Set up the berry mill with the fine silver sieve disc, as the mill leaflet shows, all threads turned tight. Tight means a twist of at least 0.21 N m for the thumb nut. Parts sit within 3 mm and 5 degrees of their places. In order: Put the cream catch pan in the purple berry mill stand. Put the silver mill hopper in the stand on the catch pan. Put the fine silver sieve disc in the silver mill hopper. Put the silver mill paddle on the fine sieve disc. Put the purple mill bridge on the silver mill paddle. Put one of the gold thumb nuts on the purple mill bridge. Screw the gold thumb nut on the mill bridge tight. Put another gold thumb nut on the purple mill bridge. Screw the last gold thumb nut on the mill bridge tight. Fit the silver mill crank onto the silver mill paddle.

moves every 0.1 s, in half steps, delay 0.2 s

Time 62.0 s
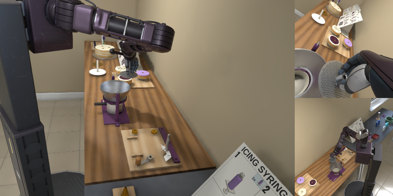C529 R484616521503600501514499599010t513528604i518551605m504552605r489547602l476548592e513551444

R459570499
R482558500500498500500
R492534500
hold
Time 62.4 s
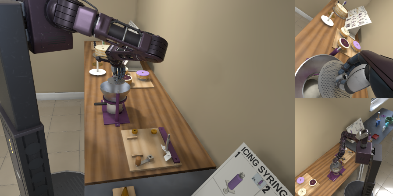C529 R468629521503600500512499599010t513528604i518551605m504552605r489547602l476548592e509564451

hold
hold
R501524501
R501550501
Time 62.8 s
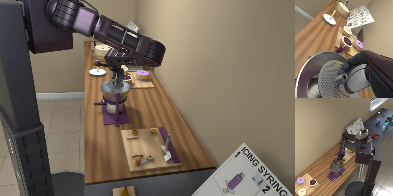C529 R467633521503600500511499599010t513528604i518551605m504552605r489547602l476548592e508567451

R499562501e484532503
R499560501
R499550501
R497536500
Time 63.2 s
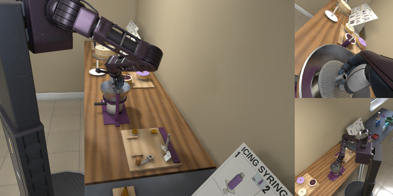C529 R467644521503600500511500599010t513528604i518551605m504552605r489547602l476548592e506571452

R497526500
R499520501
R497518500
R499516501
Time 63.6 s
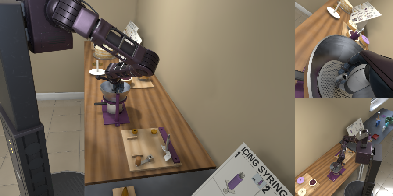C529 R467651521503600500511500599010t513528604i518551605m504552605r489547602l476548592e503577452

hold
hold
hold
R499500499
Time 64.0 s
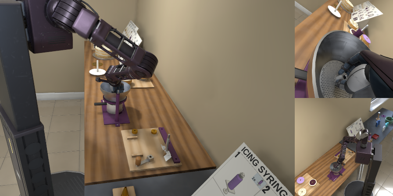C529 R467654521503600500511499599010t513528604i518551605m504552605r489547602l476548592e502579452

hold
R496500498
R497500500t501507498i499496499
Rt500502500i500499500m500499500
Rt500499500i500501500m500501500r500501500l500501500
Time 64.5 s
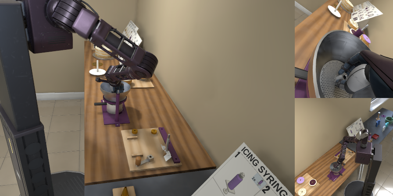C529 R467654521503600500511499599010t513528604i518551605m504552605r489547602l476548592e502579451

Rt500497500i500503500m500503500r500504500l500504500
Rt500495500i500505500m500505500r500506500l500506500
Rt500491500i500509500m500509500r500509500l500512500
Rt499493500i500507500m500506500r500510500l500510500
Rr500508500l501508500
